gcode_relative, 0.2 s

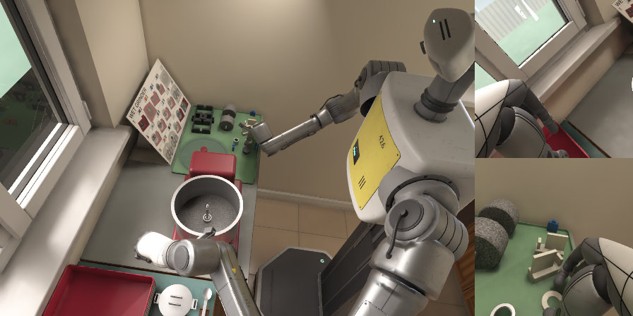R 418 -514 19, 34 -12 -93, -32 -95 0, 19, tips 16 26 122, 17 76 124, 7 47 80, -11 44 71. L 632 222 272, 17 -6 -98, -93 34 -18, 14, tips 15 -29 134, 16 -72 136, 7 -47 80, -11 -43 71. Base. Camera 433 550 1101, 2 -65 -76, -99 -12 8

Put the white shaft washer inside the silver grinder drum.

T1 G91 G1 X-0.9 Y0.4 Z-6.8 A0.0 B0.0 C0.0 S18.8
T2 G91 G1 X0.0 Y0.0 Z0.0 A0.0 B0.0 C0.0 S13.9
